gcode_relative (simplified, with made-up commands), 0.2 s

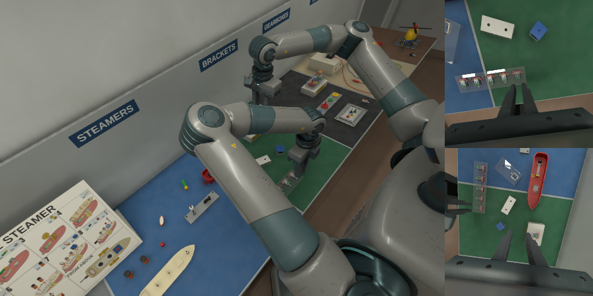R 576 -146 196, -1 0 -100, 100 0 -1, 36. L 350 -102 62, -5 -1 -100, 0 -100 1, 17. Base. Camera 173 387 786, 51 -40 -76, -70 -70 -11

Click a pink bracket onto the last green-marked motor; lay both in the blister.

T2 G91 G1 X0.4 Y0.2 Z24.2 A-0.1 B-1.4 C0.0 S16.5
